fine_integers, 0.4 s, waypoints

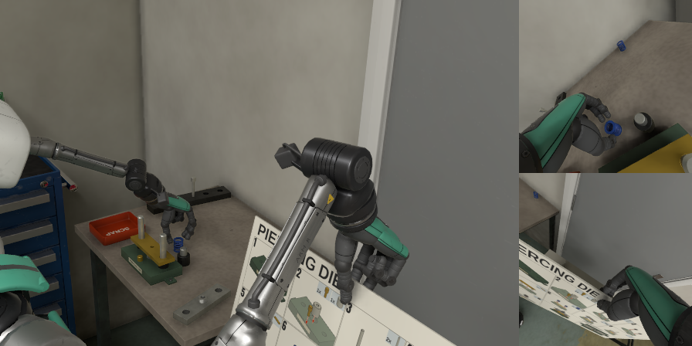R 443 -439 403, -18 -1 -98, 98 2 -18, 0, tips 16 39 124, 25 50 126, 7 51 124, -10 43 56, -22 42 51. L 622 360 42, 0 0 -100, -100 0 0, 32, tips 15 -24 125, 23 -71 125, 6 -70 125, -10 -40 66, -22 -39 60. Base. Camera -98 -944 907, 55 73 -42, 81 -58 4
44323,-43894,40330,-21072,-21510,2054,0,1646,3888,12408,2486,5007,12562,733,5110,12442,-1024,4282,5609,-2195,4179,5071,62207,36025,4177,22221,-22199,-39,3168,1530,-2386,12452,2346,-7075,12520,605,-7032,12544,-977,-4026,6617,-2151,-3892,5951,0,0,0

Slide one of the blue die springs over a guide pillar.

44293,-43857,40477,-21068,-21505,2060,0,2484,7486,10411,1638,2795,11361,452,3728,11579,-1060,4230,5590,-2127,4097,5141,62275,36005,3017,22226,-22208,-22,1713,1535,-3170,12452,2347,-6393,12522,604,-6188,12545,-1060,-3988,6620,-2089,-3892,5974,10,20,2
